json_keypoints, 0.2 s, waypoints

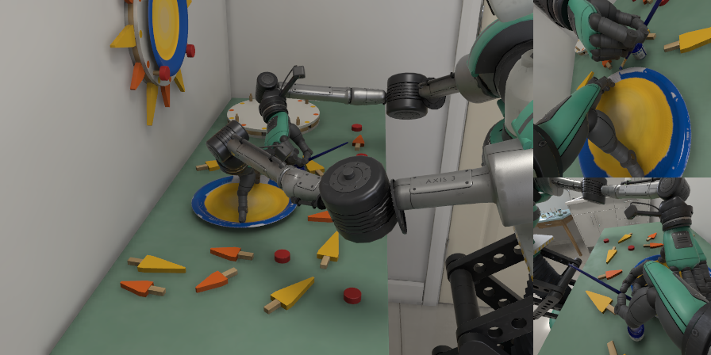R 463 -211 66, -68 20 -70, 23 97 5, 0, tips 18 38 106, 19 53 108, 7 45 62, -10 43 56, -22 42 51. L 582 -131 2, 0 -1 -100, -6 100 -1, 96, tips 15 36 106, 21 -130 107, 4 -130 108, -13 -131 105, -31 -125 83. Base. Camera 331 878 603, 18 -87 -46, -98 -19 -3
{"right": {"points": [545.2, -234.7, 150.9, 461.1, -220.9, 65.9, 465.7, -201.5, 66.8], "thumb": [17.9, 38.2, 106.2], "index": [19.1, 53.3, 107.6], "middle": [6.7, 45.2, 62.4], "ring": [-9.8, 42.9, 56.2], "little": [-22.2, 41.5, 50.9]}, "left": {"points": [581.5, -130.0, 122.3, 578.3, -73.2, 1.8, 585.5, -189.0, 2.8], "thumb": [15.1, 36.5, 106.1], "index": [21.0, -129.7, 107.0], "middle": [3.8, -130.5, 107.8], "ring": [-12.6, -131.1, 104.7], "little": [-30.9, -125.1, 83.2]}, "base": [0.0, 0.0, 0.000]}

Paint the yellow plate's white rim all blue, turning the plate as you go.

{"right": {"points": [533.8, -232.6, 146.3, 450.7, -213.3, 61.3, 456.6, -194.3, 62.2], "thumb": [19.8, 59.1, 94.8], "index": [25.9, 29.5, 80.0], "ring": [-9.9, 43.0, 56.0], "little": [-21.9, 41.5, 50.9]}, "left": {"points": [582.4, -129.9, 116.9, 578.4, -72.3, -3.2, 585.6, -188.1, -3.0], "thumb": [15.6, 35.4, 106.2], "index": [21.0, -129.4, 107.0], "middle": [3.3, -129.5, 109.4], "ring": [-12.6, -130.8, 105.0], "little": [-31.1, -125.4, 83.0]}}
